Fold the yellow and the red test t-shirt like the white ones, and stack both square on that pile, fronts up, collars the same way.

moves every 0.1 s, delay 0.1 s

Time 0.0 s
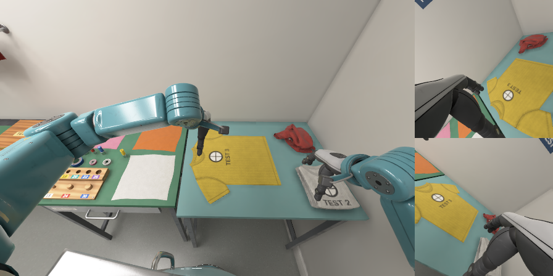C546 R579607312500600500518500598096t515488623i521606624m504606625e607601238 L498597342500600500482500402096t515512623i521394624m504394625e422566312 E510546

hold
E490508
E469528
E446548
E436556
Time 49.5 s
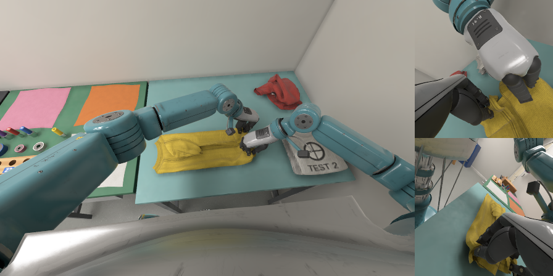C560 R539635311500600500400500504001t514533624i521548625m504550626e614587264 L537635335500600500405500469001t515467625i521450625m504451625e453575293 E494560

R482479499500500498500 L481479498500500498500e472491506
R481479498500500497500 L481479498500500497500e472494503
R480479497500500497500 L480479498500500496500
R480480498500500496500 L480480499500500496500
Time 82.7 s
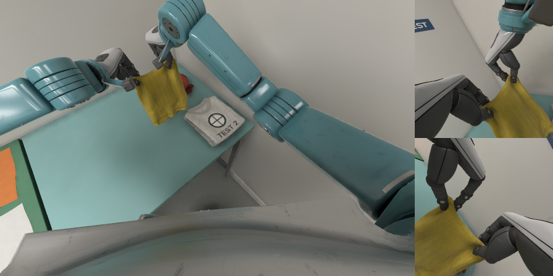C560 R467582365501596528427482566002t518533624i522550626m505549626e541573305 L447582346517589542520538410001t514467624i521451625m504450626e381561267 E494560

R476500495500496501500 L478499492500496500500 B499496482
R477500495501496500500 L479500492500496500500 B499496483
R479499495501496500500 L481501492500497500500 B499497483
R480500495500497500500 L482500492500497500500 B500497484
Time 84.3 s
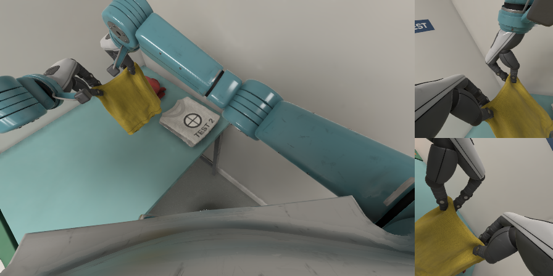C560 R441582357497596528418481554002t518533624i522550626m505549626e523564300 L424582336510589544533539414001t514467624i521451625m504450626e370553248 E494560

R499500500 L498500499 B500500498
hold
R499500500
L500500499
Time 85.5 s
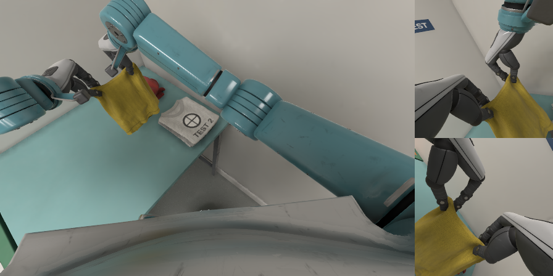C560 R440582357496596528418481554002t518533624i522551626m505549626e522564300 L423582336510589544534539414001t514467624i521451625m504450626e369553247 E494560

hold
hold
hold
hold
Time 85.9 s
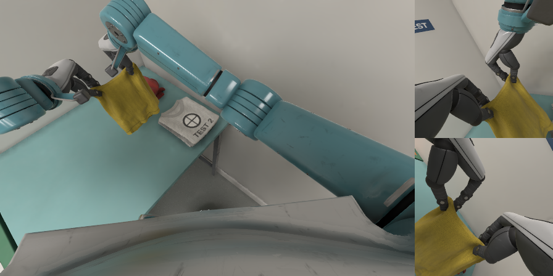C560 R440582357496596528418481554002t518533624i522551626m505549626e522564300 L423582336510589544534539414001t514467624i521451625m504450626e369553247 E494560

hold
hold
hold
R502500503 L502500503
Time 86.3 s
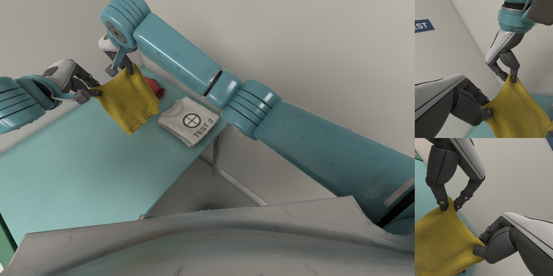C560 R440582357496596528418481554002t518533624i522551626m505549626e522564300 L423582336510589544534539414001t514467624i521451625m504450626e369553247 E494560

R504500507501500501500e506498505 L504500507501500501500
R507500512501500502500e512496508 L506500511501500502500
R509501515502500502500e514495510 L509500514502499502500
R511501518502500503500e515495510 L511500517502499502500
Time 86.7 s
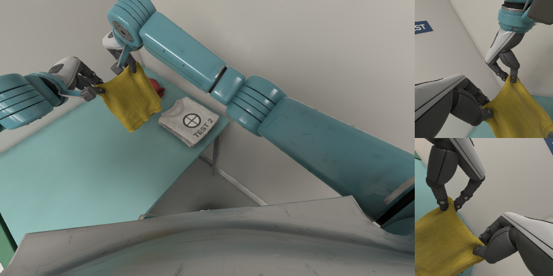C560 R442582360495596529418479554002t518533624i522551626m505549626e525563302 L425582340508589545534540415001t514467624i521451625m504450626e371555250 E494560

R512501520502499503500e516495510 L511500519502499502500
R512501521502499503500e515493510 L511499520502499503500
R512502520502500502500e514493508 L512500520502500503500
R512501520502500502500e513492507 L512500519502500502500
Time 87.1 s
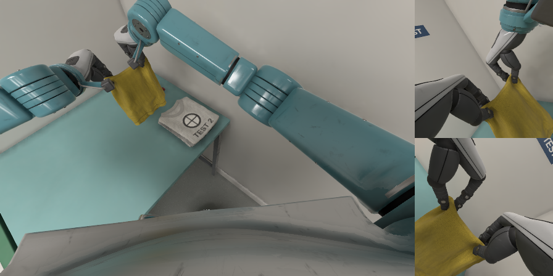C560 R447582369491594532419475552002t518533624i522551626m505549626e531560306 L429582348505588548533544416001t514467624i521451625m504450626e375559259 E494560

R512501520502500502500e512491507 L512501519502500502500
R512501520502500502500e511491507 L512501519502499502500
R513502520501500502500e510491506 L512501520502499502500
R512502520501499502500e507491504 L512502520502500502500
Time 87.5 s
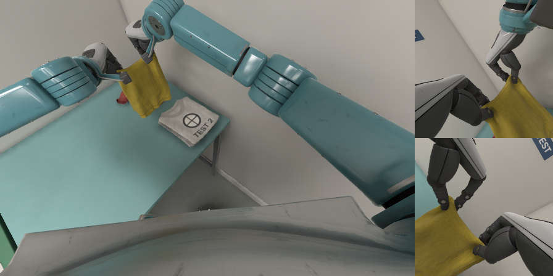C560 R451582377489593534419471552001t518533624i522551626m505549626e536557309 L434582356502587550533546418001t514467624i521451625m504450626e381562268 E494560

R512503520502499502500e507491504 L512503519502500502500
R512505519503500503500e508494504 L512505518502499502500
R513508517503500503500e509498503 L512508517503499502500
R511514512502500503500e509502502 L510514511503500502500
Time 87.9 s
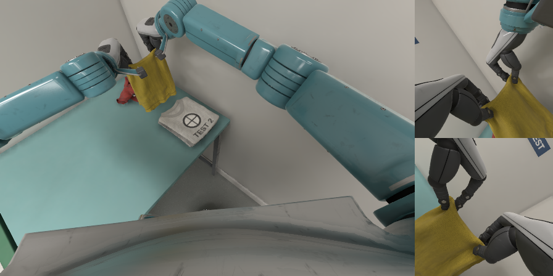C560 R456584385485592537420467550001t518533624i522551626m505549626e539553311 L439584364499585552532550419001t514467624i521451625m504450626e388564275 E494560

R508519505502499502500e509506502 L508520505502500502500
R508520499502500502500e514511502 L508520499502499502500
R510516495 L511516494
R514510490501500501500 L514510489501500501500
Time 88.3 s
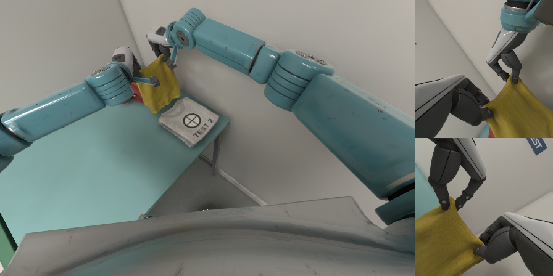C560 R460591387482590539421463549001t518534624i522551626m505549626e543556311 L443592366496584554531553421001t514467624i521451625m504450626e393569277 E494560

R517505486 L517505486501500501500
R519503485500500501500 L518502485
R519502485 L518502485
R518503485 L518502485
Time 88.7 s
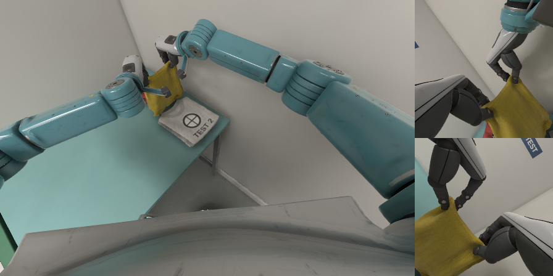C560 R467594381481590540422462549001t518534624i522551626m505549626e555561312 L450594361495583555531554422001t514467624i521451625m504450626e395572278 E494560

R518503485501499501500 L518504485501500501500
R518505486 L518505485
R518507486501500501500 L517507486501500502500e510507504
R517509486501500501500 L517509486e511507504
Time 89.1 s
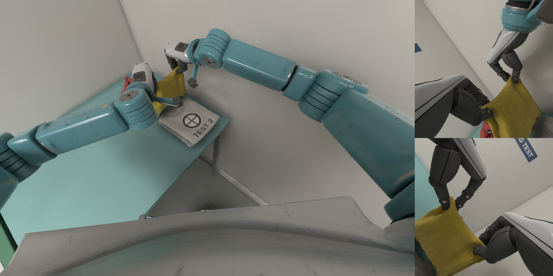C560 R474595375480589541422460548001t518534624i522551626m505549626e566565311 L457595354494582556530555422001t514467624i521451625m504450626e399576279 E494560

R500500500500500500500 L500500500500500500500
hold
hold
hold
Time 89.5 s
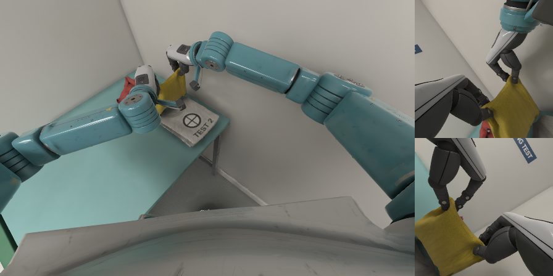C560 R475596374480589541422460548001t518534624i522551626m505549626e568567310 L458596354494582556530555422001t514467624i521451625m504450626e401576279 E494560

hold
hold
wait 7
Re496512495
Re492522491
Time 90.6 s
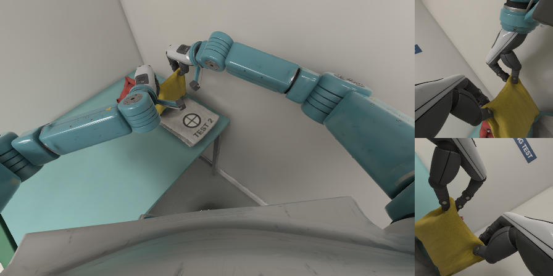C560 R475596374480589541422460548001t518534624i522551626m505549626e568567310 L458596354494582556530555422001t514467624i521451625m504450626e400576279 E494560

Re489525489
Re487524488 L500500500
Re486523488
Re486520489
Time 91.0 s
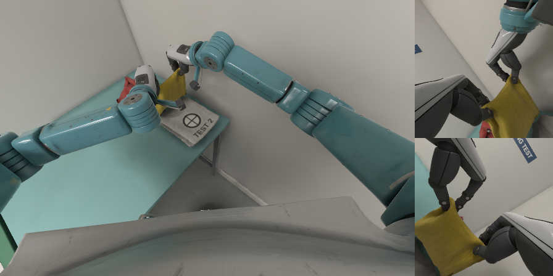C560 R475596374479589541422460548001t518534624i522551626m505549626e564576306 L458596354494582556530555422001t514467624i521451625m504450626e400576279 E494560

hold
hold
hold
hold
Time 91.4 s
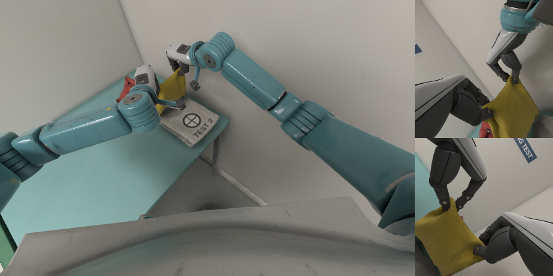C560 R475596374480589541422460548001t518534624i522551626m505549626e560581303 L458596354494582556530555422001t514467624i521451625m504450626e400576279 E494560

hold
R500500501
Re498499497 L500501500e501498498
R500501500e498496495 Le501496496
Re499492494 Le502493495
Re499490494 Le502491494
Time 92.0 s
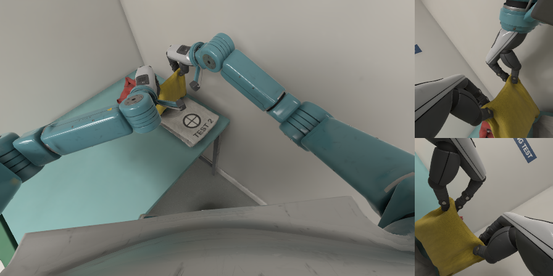C560 R475597375479589541422460548001t518534624i522551626m505549626e560581302 L458597354494582556530556422001t514467624i521451625m504450626e401577279 E494560

Re499487494 Le502488494
Re498485493 Le503487493
Re498484492 Le503486493
Re497483492 Le504485493
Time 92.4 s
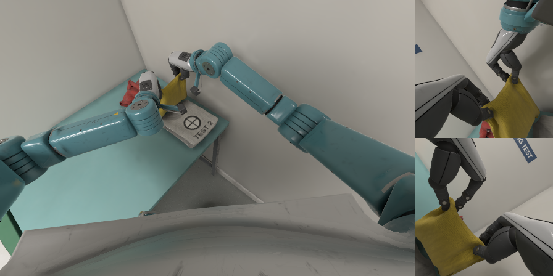C560 R475604377480589541422460548001t518534624i522551626m505549626e559583302 L458604356494582556530555422001t514467624i521451625m504450626e401579278 E494560

R500501500e497482493 Le504485493
Re496482493 Le504485493
Re496481494 Le504485494
Re496481494 Le505485494
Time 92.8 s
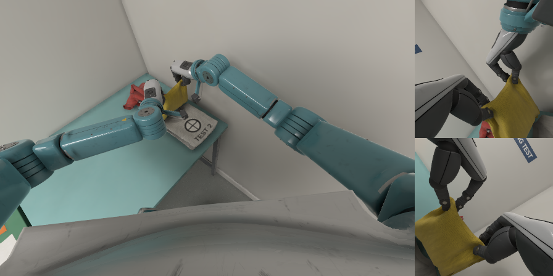C560 R474613379479589541422460548001t518534624i522551626m505549626e557584301 L458613358494582556530555422001t514467624i521451625m504449627e403582278 E494560

R500500500e496483495 Le505487495
R500500500e496486496 L500500499e504489496
R500499500e497488497 Le503491497
Re498490498 L500499500e502492498
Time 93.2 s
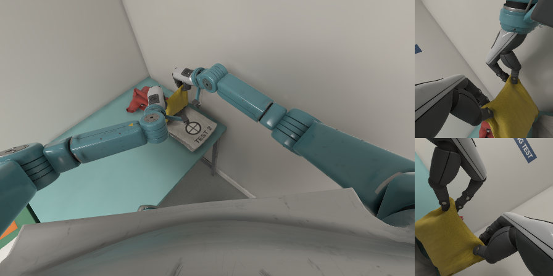C560 R474621381480589541422460548001t518534624i522551626m505549626e555585301 L457621360494582556530555422001t514467624i521451625m504449627e405584278 E494560

Le502495499
hold
hold
hold
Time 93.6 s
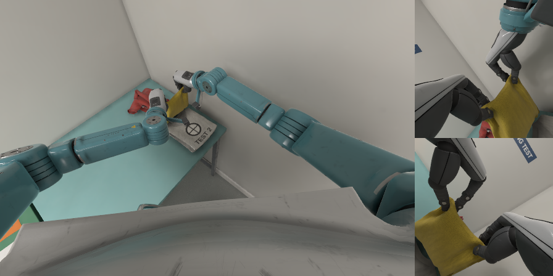C560 R474624381480589541422460548001t518534624i522551626m505549626e555585301 L457624361494582556530555422001t514467624i521451625m504449627e405585278 E494560

hold
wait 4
R501499502 L501499501 B499501500
R502500504 L502499503 B497502500
R504500506 L503499505 B495504500
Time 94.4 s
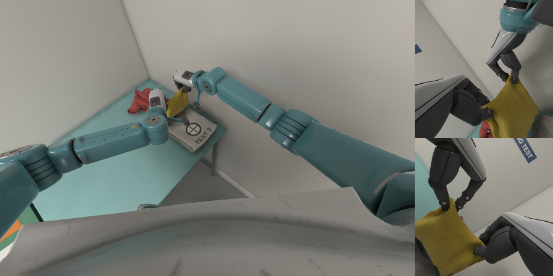C560 R474623381479589541422460548001t518534624i522551626m505549626e555585301 L457624361494582556530555422001t514467624i521451625m504449627e405585278 E494560

R505500508 L505500507 B493506500
R506499510 L506500510 B491507500
R507499512 L506500512 B489508500
R508500512 L507499512 B489509500
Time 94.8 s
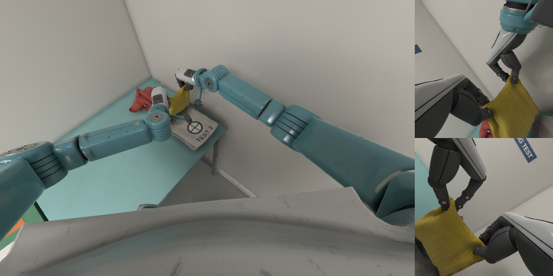C560 R476623385480589541422460548001t518534624i522551626m505549626e554583303 L459624364494582556530555422001t514467624i521451625m504449627e408585279 E494560

R508500512 L508499512 B489509499
R507500513 L507500512 B489508499
R507500512 L507500512 B490508500
R506499511 L507499510 B491507500
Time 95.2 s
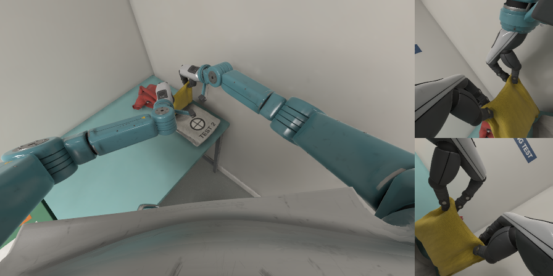C560 R479624390480589541422460548001t518534624i522551626m505549626e554579305 L463624369494582556530555422001t514467624i521451625m504449627e413585282 E494560

R504500509 L505499508 B492506500
R503500507 L503500506 B494504500
R503500504 L502500503 B497502500
L502500501
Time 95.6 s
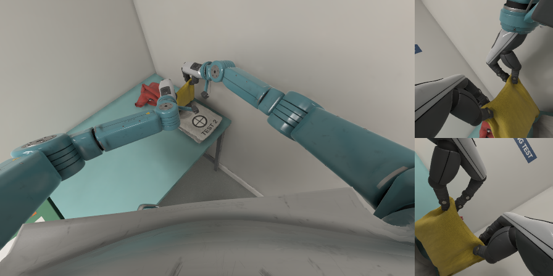C560 R481623394479589541422460548001t518534624i522551626m505549626e551576307 L465623373494582556530555422001t514467624i521451625m504449627e416584284 E494560

hold
L500500500
hold
hold
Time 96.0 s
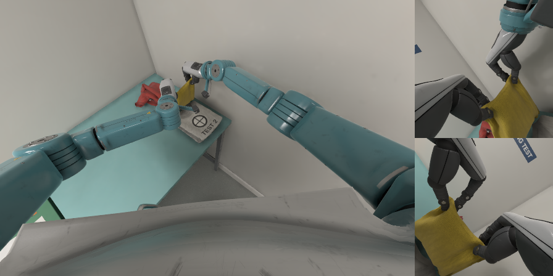C560 R482623394480589541422460548001t518534624i522551626m505549626e551576306 L465624373494582556530555422001t514467624i521451625m504449627e417584284 E494560

hold
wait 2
R503501498 L503501498
R506503495 L506503495
R510506492501500501500 L510506492501500501500
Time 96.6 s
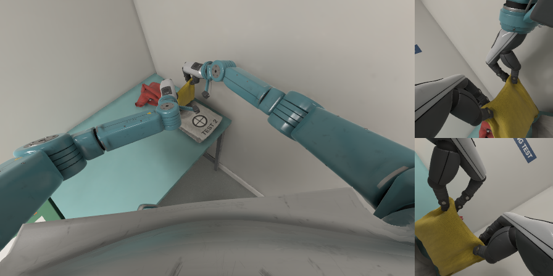C560 R482624393480589541422460548001t518534624i522551626m505549626e552576307 L466624373494582556530555422001t514467624i521451625m504449627e417585284 E494560

R513507490501500502500 L512507489
R515510489501500502500 L514509488501499501500
R516510488501500502500 L515510487501499501500
R516512487 L515512487501499502500
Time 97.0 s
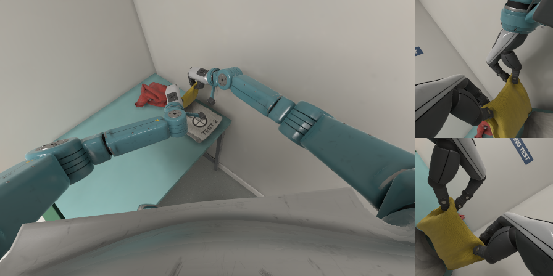C560 R488627389478588542422458547001t518534624i522551626m505549626e560582304 L471627368492582557530557423001t514467624i521451625m504449626e420587283 E494560

R516513487501500501500 L515512487501500502500
R516514488502499501500 L515513487501500501500
R515514488502499502500 L515513487502500501500
R514514488 L515514488e514506497
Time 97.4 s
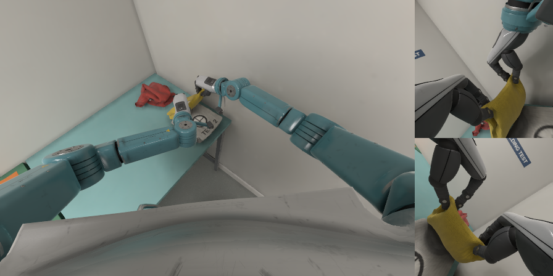C560 R494632384476587544423456546001t518534624i522551626m505549626e568587299 L477632363490580559529559424001t514467624i521451625m504450626e425591281 E494560

R514515488501500501500 L514515488501499501500e515506497
R514516489501500501500 L514515489501499501500e515507496
R513516489501500502500 L513517488501500502500e515508495
R514516490 L513516489501500502500
